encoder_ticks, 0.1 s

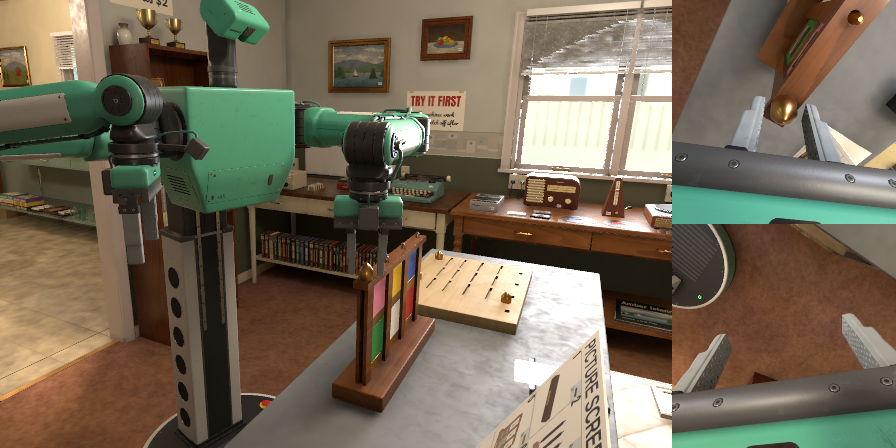R joints 102 81 -92 123 -83 98 -12, 437 -412 320, 0 0 -100, 82 -58 0, 110. L joints 90 -2 -89 66 89 -91 -162, 634 -120 257, 0 0 -100, 76 65 0, 38. Torso joints 722. Base. Camera 1106 -704 527, -66 71 -25, 73 68 1
3212,2973,1005,3453,1106,3159,1910,110,3070,2029,1038,2798,3064,1016,203,38,722,0,0,2048

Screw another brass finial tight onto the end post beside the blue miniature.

3212,2973,1005,3453,1106,3159,1911,110,3087,2034,1053,2800,3074,995,217,42,722,0,0,2048
